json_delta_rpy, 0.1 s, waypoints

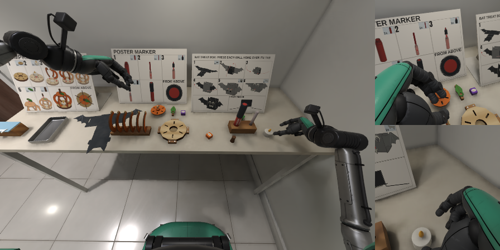R 506 -411 68, 45 37 -82, 68 -73 5, 35, tips 15 12 125, 16 81 126, 6 43 74, -10 40 66, -21 39 60. L 552 217 258, 1 -58 -82, -100 0 -2, 16, tips 15 -31 124, 24 -62 126, 6 -62 125, -10 -40 66, -21 -39 60. Base. Head 0 40. Camera 142 0 487, 68 0 -74, 0 -100 0

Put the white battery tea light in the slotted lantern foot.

{"right": {"position": {"x": 4.2, "y": 5.0, "z": -15.4}, "rotation": {"roll": 0.0, "pitch": 0.2, "yaw": 0.5}, "thumb": {"thumb_x": 0.1, "thumb_y": -0.1, "thumb_z": 0.0}, "index": {"index_x": 0.0, "index_y": 0.2, "index_z": 0.0}, "ring": {"ring_x": 0.0, "ring_y": 0.2, "ring_z": 0.3}, "little": {"little_x": 0.3, "little_y": 0.0, "little_z": 0.1}}, "left": {"position": {"x": 0.5, "y": 0.3, "z": -0.5}, "rotation": {"roll": 0.0, "pitch": 0.2, "yaw": 0.1}, "thumb": {"thumb_x": 0.1, "thumb_y": 0.0, "thumb_z": 0.0}, "index": {"index_x": 0.2, "index_y": 0.5, "index_z": 0.0}, "middle": {"middle_x": 0.0, "middle_y": 0.1, "middle_z": 0.0}, "ring": {"ring_x": -0.1, "ring_y": -0.1, "ring_z": -0.8}, "little": {"little_x": 0.3, "little_y": 0.0, "little_z": 0.3}}, "base": {"forward": -0.1, "left": 0.6, "turn_left": 0.0}, "head": {"pan": 0.1, "tilt": -0.1}}
